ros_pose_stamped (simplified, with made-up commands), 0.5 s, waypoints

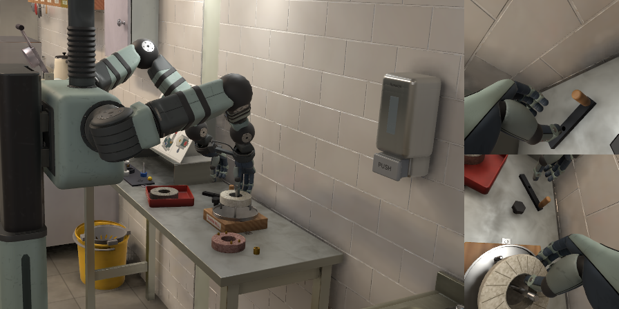R 525 36 832, -19 -19 -96, 68 68 -27, 20, tips 12 22 104, 17 55 105, 4 55 105, -10 49 102. L 565 246 820, 6 -2 -100, -88 -47 -4, 33, tips 13 -16 105, 18 -62 105, 3 -62 105, -10 -62 102. Base. Camera -336 -1463 1394, 47 85 -25, 88 -47 5
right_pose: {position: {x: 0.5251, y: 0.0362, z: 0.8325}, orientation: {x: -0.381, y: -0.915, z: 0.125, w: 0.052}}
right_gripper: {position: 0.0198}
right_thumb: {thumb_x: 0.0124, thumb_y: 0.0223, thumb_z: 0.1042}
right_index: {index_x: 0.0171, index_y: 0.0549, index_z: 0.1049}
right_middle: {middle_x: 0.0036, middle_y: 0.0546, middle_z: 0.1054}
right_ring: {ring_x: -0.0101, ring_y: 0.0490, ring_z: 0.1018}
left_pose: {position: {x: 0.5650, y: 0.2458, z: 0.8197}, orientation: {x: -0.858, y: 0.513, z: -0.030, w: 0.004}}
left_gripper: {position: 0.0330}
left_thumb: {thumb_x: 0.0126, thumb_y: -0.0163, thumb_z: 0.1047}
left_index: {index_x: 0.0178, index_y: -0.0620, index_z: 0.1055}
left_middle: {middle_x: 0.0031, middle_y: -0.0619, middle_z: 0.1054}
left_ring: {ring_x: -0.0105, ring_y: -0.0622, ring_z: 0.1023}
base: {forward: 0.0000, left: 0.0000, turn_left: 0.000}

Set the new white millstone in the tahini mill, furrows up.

right_pose: {position: {x: 0.5255, y: 0.0361, z: 0.8077}, orientation: {x: -0.380, y: -0.915, z: 0.125, w: 0.052}}
right_gripper: {position: 0.0053}
right_thumb: {thumb_x: 0.0131, thumb_y: 0.0472, thumb_z: 0.0943}
right_index: {index_x: 0.0167, index_y: 0.0408, index_z: 0.1000}
right_middle: {middle_x: 0.0041, middle_y: 0.0451, middle_z: 0.1013}
right_ring: {ring_x: -0.0103, ring_y: 0.0467, ring_z: 0.1014}
left_pose: {position: {x: 0.5648, y: 0.2458, z: 0.8197}, orientation: {x: -0.858, y: 0.513, z: -0.030, w: 0.005}}
left_gripper: {position: 0.0329}
left_thumb: {thumb_x: 0.0124, thumb_y: -0.0164, thumb_z: 0.1047}
left_index: {index_x: 0.0177, index_y: -0.0626, index_z: 0.1055}
left_middle: {middle_x: 0.0032, middle_y: -0.0619, middle_z: 0.1054}
left_ring: {ring_x: -0.0104, ring_y: -0.0620, ring_z: 0.1022}
base: {forward: 0.0002, left: 0.0000, turn_left: 0.000}
